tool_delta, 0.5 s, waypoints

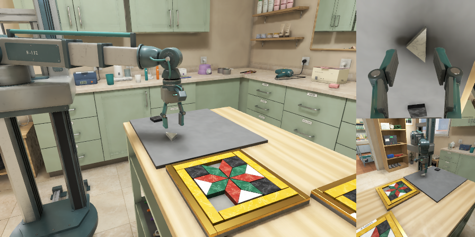R -24 273 726, 0 100 -1, -92 0 -39, 49. Base. Camera 346, -1 33 94, 100 3 0

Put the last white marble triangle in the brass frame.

R493500539501499502500 B500500500
